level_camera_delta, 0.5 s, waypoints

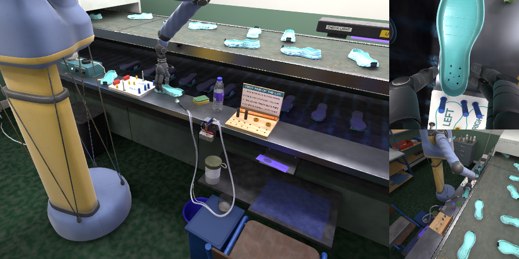R -216 769 1725, 0 100 0, -40 0 -92, 71, tips 0 -47 177, 15 47 178, -15 46 178. Base. Camera 1562, 0 55 83, 100 -1 0

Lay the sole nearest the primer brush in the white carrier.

R500500500500500500492t500503500i500492500m500497500
